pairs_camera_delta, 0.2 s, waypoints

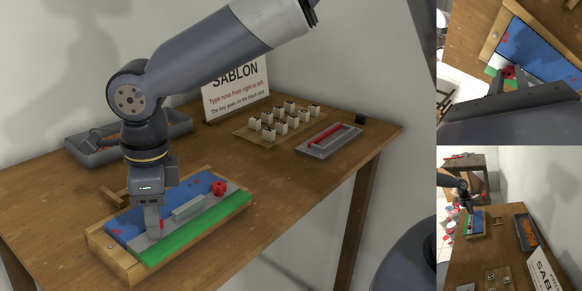R -102 124 589, 1 88 47, -11 -47 88, 26. Base. Camera 455, -1 -88 -47

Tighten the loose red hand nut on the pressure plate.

position x=+0 y=+0 z=+0 rotation rx=+0.0 ry=+1.2 rz=+0.6 grip=+15 | base forward=+0 left=+0 turn_left=+0.0
